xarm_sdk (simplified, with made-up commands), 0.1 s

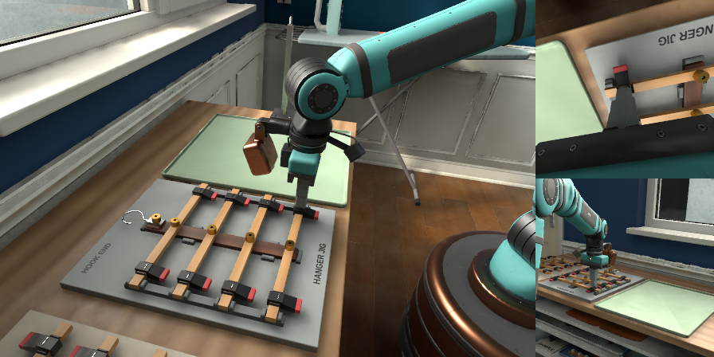R 719 206 58, 0 0 -100, 13 99 0, 0. Base. Camera 738 764 467, 7 -83 -55, -99 -12 4
arm.set_servo_cartesian([719.1, 206.1, 58.4, -179.9, 0.0, 172.7])
arm.set_gripper_position(0)
base.move(0.0, 0.0, 0.0)

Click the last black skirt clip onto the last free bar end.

arm.set_servo_cartesian([720.0, 206.9, 72.9, -180.0, 0.0, 172.7])
